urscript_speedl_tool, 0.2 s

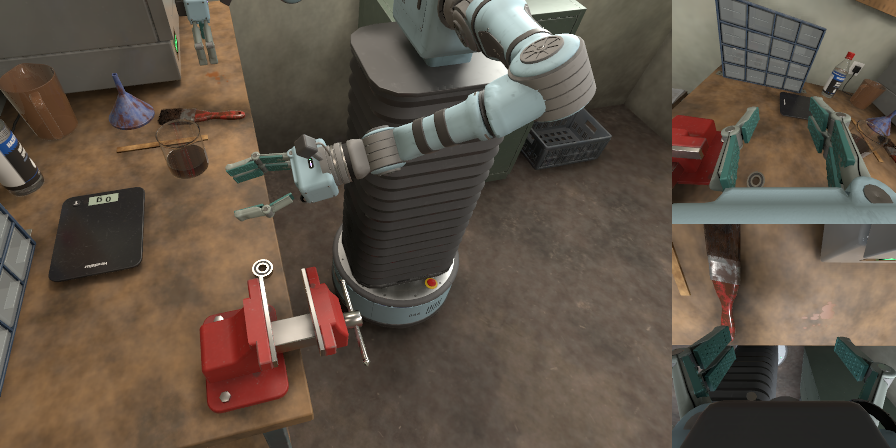R -327 585 1050, 0 100 0, -25 0 97, 120. L -139 498 464, -95 27 -14, -21 -26 94, 64. Camera 711, 1 78 63, 100 -2 0

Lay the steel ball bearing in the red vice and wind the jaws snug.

speedl(in_tool([0.000, 0.000, 0.000, 0.00, 0.00, 0.00]), a=5) # right
rq_move(0) # right
speedl(in_tool([-0.017, -0.009, 0.007, -0.10, -0.06, 0.03]), a=5) # left
rq_move(120) # left
